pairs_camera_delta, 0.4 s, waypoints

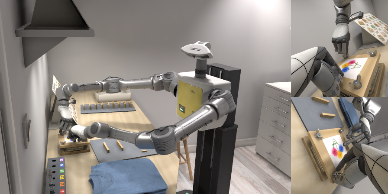R -479 201 1643, -38 91 14, 61 36 -71, 6, tips 16 34 134, 18 63 135, 7 48 69, -11 44 61. L -384 238 1564, -37 70 61, 81 57 -15, 0, tips 22 -47 87, 18 -55 135, 7 -47 81, -11 -44 71. Base. Camera 772, 2 -95 -30

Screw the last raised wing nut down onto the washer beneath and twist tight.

R: position x=-3 y=+4 z=+0 rotation rx=-1.4 ry=+7.8 rz=-2.0 grip=-3 thumb thumb_x=+0 thumb_y=+1 thumb_z=+0 index index_x=-1 index_y=-2 index_z=+1 middle middle_x=-1 middle_y=-1 middle_z=+11 ring ring_x=+0 ring_y=-1 ring_z=+11 | L: position x=+0 y=+19 z=+4 rotation rx=-0.5 ry=+0.2 rz=-1.6 thumb thumb_x=+0 thumb_y=+0 thumb_z=+0 index index_x=+1 index_y=+6 index_z=-3 middle middle_x=+0 middle_y=+0 middle_z=+0 ring ring_x=+0 ring_y=+0 ring_z=+0 | base forward=+0 left=+0 turn_left=+0.0
